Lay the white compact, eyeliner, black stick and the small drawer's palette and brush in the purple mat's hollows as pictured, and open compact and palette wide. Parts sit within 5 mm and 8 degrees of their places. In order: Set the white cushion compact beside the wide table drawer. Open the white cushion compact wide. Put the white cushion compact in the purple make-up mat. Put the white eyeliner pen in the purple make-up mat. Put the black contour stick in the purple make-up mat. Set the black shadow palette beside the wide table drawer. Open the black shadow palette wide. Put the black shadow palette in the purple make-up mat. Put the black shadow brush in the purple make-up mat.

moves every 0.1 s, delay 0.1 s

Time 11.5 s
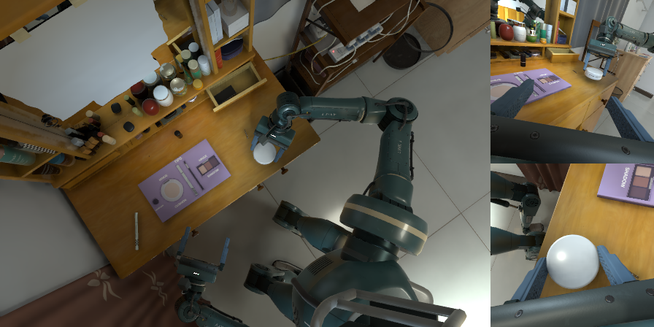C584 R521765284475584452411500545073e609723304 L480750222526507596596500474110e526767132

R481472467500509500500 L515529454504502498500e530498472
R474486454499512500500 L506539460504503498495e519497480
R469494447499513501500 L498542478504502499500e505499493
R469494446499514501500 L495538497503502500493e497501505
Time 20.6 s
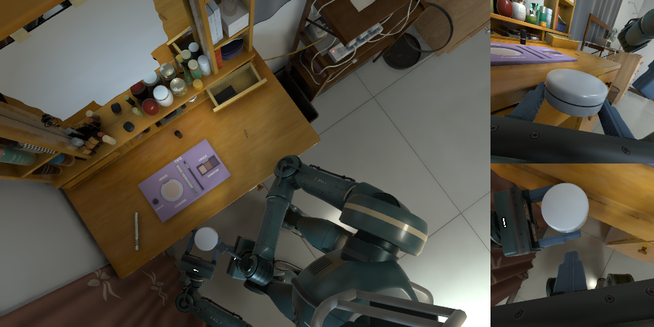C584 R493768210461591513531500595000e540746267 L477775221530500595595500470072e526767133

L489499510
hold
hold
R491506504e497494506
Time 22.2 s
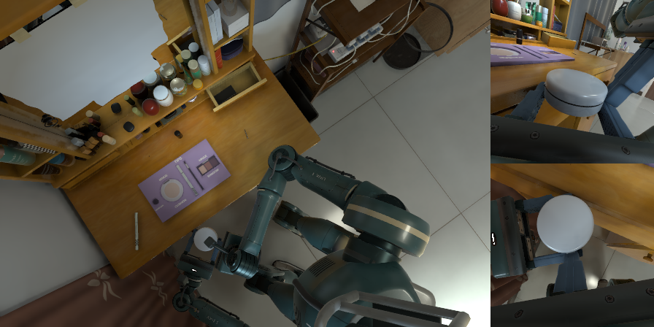C584 R485774212465593512532500595000e534737274 L476775220534500594594500466072e523766133

R485493507e493487506
R485491507e493487505
R485490507e493486505
R485488507e493486505
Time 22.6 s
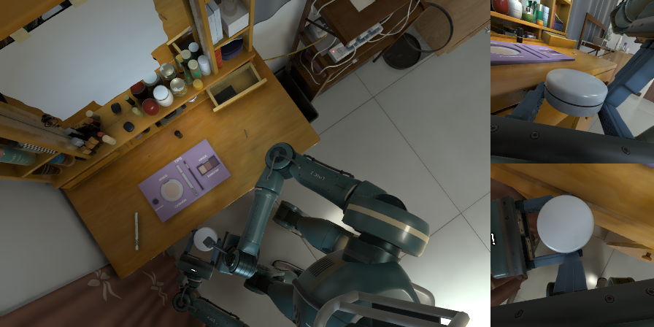C584 R485773212466593512532500595000e532733275 L476775220534501594594497466072e523766133

R485487507e493487505
R485487507e495490504
Re497493503
hold
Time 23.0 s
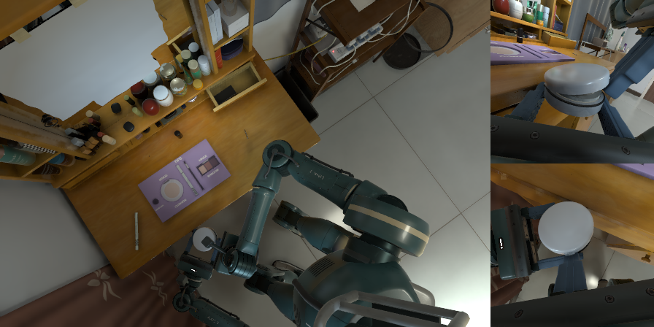C584 R482769214463592513533500594000e529728276 L476775220534500594594499466072e523766133

hold
hold
hold
R499502502
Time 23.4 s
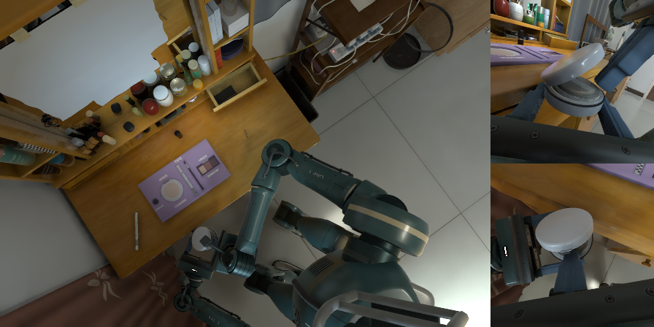C584 R481769214462591513533500595000e529728277 L476775221533499594594500467072e524766133

hold
hold
hold
R507501497502499505513e498496501 L494499506
R515499493503499510525e495491501 L499499502
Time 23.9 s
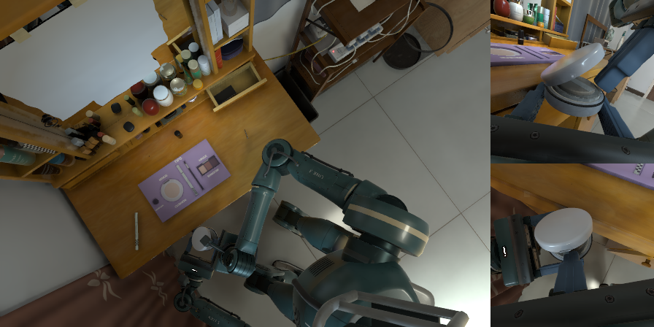C584 R481770214461591513533500595000e530728277 L476775221533500594594500467072e524766133

R519498490503498512500e492489499 L503499497
R518497491503498511540e490488496 L506499494
R511498495503499507540 L506500494
R504499498501500503540
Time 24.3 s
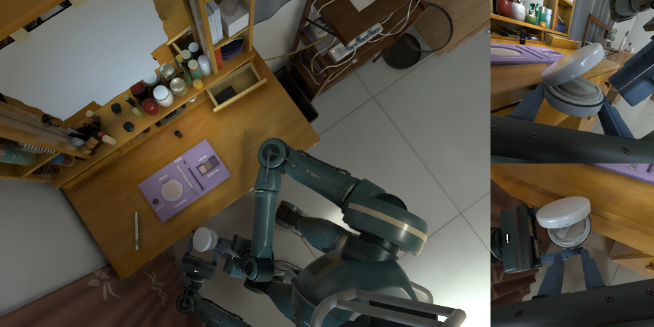C584 R488769211448584516530501595031e527724277 L477775220530500595595500470072e527767132

R500501500500500500540
R500501500500500500538
R500500500
hold
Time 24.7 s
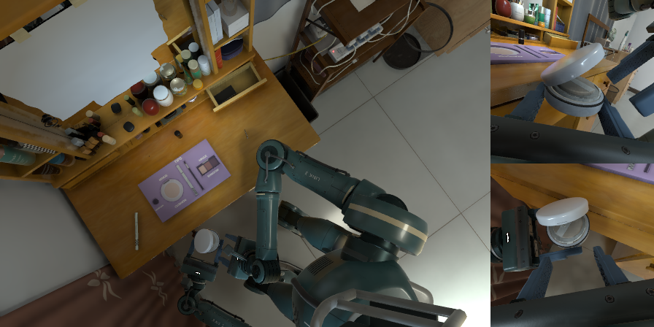C584 R489769210445582517530501595067e526724276 L478775219530500595595500470072e527767131

hold
hold
hold
R498500501
R488500504e494485503
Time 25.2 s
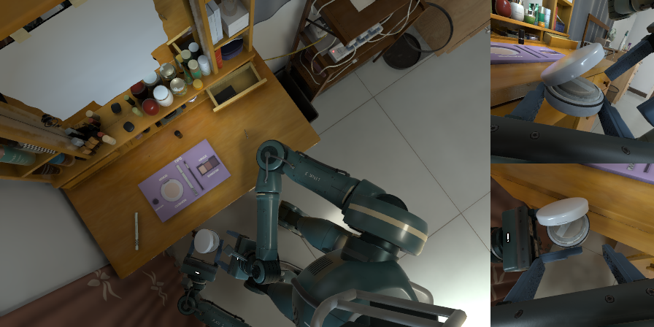C584 R489769210445582517530501595087e526724276 L478775219530500595595500470072e527767131

R476499508e492478505
R468500510e494482504
R469503510
R479509507
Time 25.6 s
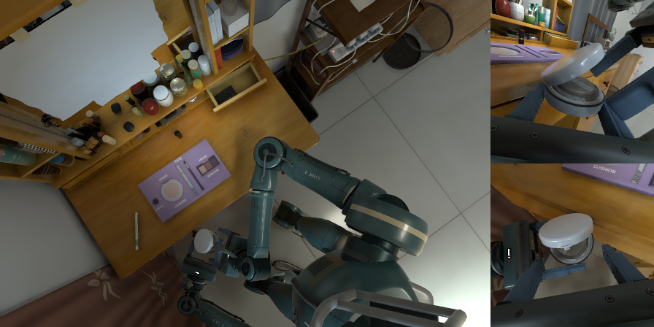C584 R481769213445582517530500595087e524718277 L478775219530500595595500470072e527767131

R490513503500500500500
R498511501
hold
hold
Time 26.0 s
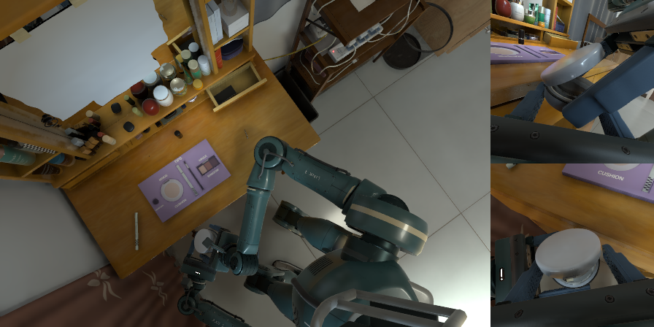C584 R475773215445582517530500595087e524718278 L478775219530500595595500470072e527767131

R500500500500500500481
hold
hold
hold
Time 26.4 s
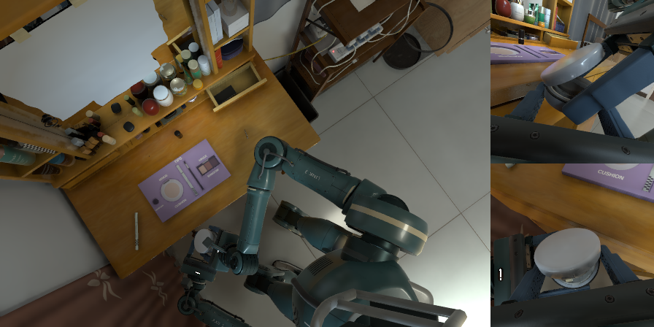C584 R475773215445582517530500595074e524718278 L478775219530500595595500470072e527767131

hold
R500500499500500500493
hold
hold
L500500500500500500513
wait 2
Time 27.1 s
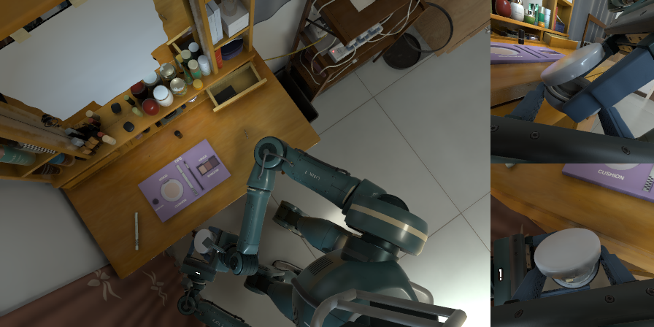C584 R475773215445582517530500595073e524718277 L478775219530500595595500470075e527767131

hold
R500493501 L499502496
R500480501 L498507488
R494471508500504500500 L498509478
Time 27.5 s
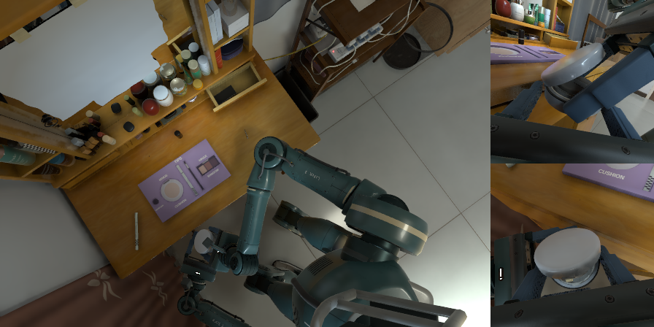C584 R475772215445582517530500595073e524718278 L478775218530500595595500470085e527767131

R482470521500511500500 L499507471
R470477535500519500500 L501501462
R462485545500525500500 L502491454500499500500e513497473
R459493550500527500500 L501477458496494501500e521496471
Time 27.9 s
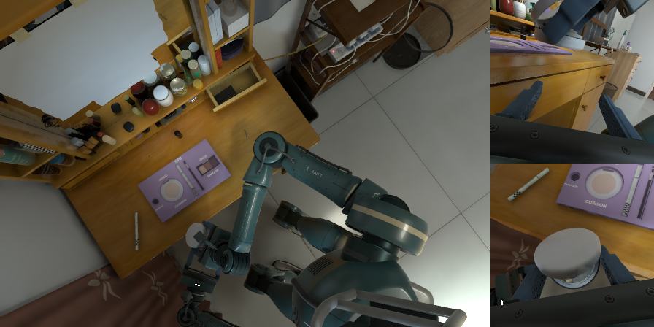C584 R468761223449582525544501590073e523713279 L478777207530500595595500470085e529766123

R458497550501527501500 L497461475490485501500e528495473
R459501548501523501500 L494449491487480502500e527494478
R461505544500517501500 L494445499487479502500e519495485
R467508538500511500500 L494452501489482502500e509497491
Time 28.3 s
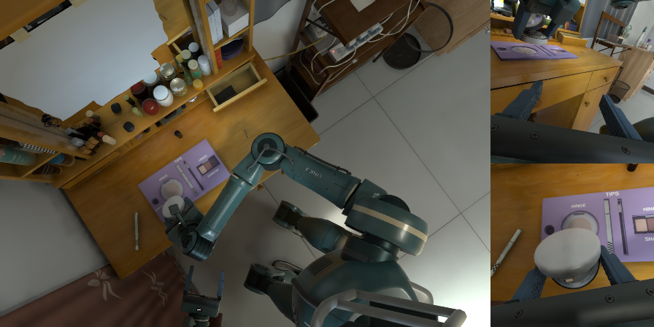C584 R451760243462582542574500567073e521711277 L477763195513513598599499487085e539764112

R475509529500507500500 L495464501492486501500
R484506517500504501500 L497478500496492500500
R492503507 L499490500499497500500
hold
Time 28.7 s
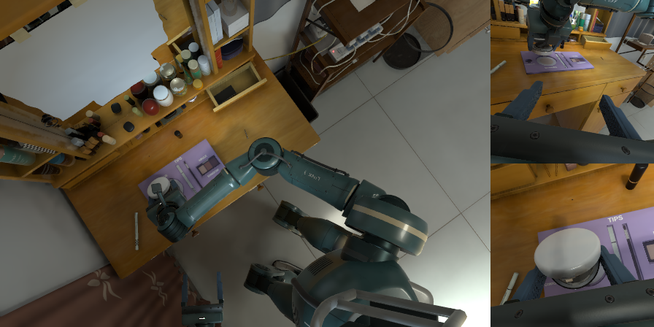C584 R440763256467583546582500557073e519710274 L475748194492526596600500508085e541763110

R500500499501500500500
hold
L500500500500500500500
R505502500
